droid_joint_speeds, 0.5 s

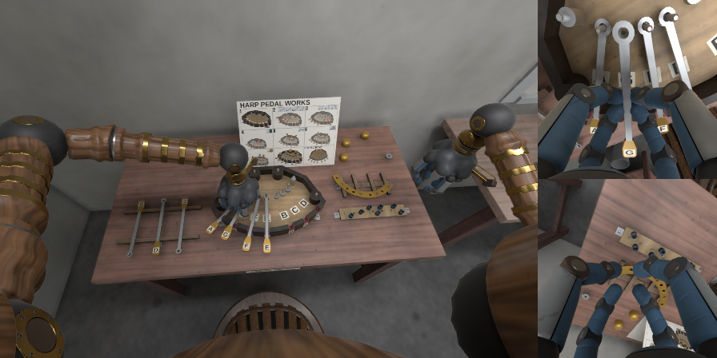R joints 96 52 -85 112 55 -107 -64, 493 -574 222, 0 0 -100, 31 95 0, 28, tips 0 -24 179, 24 0 179, 0 24 179, -24 0 179. L joints 33 75 -118 113 -114 72 12, 502 63 115, -4 2 -100, 24 -97 -3, 12, tips 0 16 176, 16 -2 177, 2 -15 177, -15 3 176. Torso joints 525. Base. Head -4 58. Camera 105 -8 935, 52 -4 -85, -8 -100 0

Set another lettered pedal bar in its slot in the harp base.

[0.00, 0.00, 0.00, 0.00, 0.00, 0.00, 0.00, 0.85, 0.000, 0.000, 0.000, 0.000, 0.000, 0.000, 0.000, 0.000, 0.000, 0.000, 0.000, 0.000, -0.01, -0.01, -0.02, -0.02, 0.01, 0.00, -0.02, 1.00, 0.000, 0.000, 0.000, 0.000, 0.002, -0.002, -0.003, 0.000, 0.000, 0.000, -0.005, 0.000, 0.000, 0.000, 0.000, 0.000, 0.00, 0.00]
